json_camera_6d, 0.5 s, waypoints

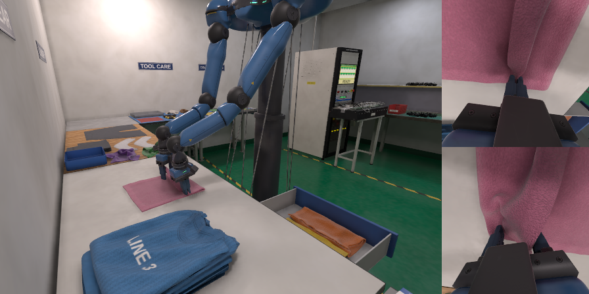R -275 145 1165, 2 95 32, -51 28 -81, 54. L -153 195 994, 13 92 38, 78 -33 53, 4. Base. Camera 1278, -1 -96 -29
{"right": {"position": [-0.275, 0.145, 1.165], "rotation": [0.857, 0.144, -0.495, -0.515, 0.283, -0.809], "gripper": 0.054}, "left": {"position": [-0.153, 0.195, 0.994], "rotation": [-0.611, -0.228, 0.758, 0.780, -0.332, 0.530], "gripper": 0.004}, "base": [0.000, 0.000, 0.000]}

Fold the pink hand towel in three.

{"right": {"position": [-0.295, 0.144, 1.165], "rotation": [0.790, 0.174, -0.588, -0.613, 0.222, -0.758], "gripper": 0.072}, "left": {"position": [-0.152, 0.196, 0.995], "rotation": [-0.611, -0.227, 0.758, 0.782, -0.320, 0.535], "gripper": 0.019}, "base": [0.000, 0.000, 0.000]}
